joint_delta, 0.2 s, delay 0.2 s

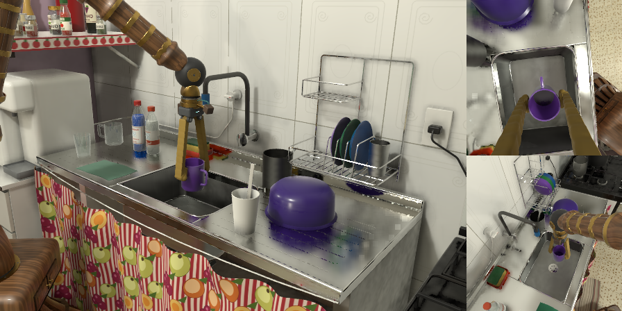R joints -13 13 117 0 49 57, 660 152 216, 0 0 -100, -70 -72 0, 84. Camera 675 -1177 719, 8 94 -32, 100 -9 1

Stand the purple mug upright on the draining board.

R509496496501508491491
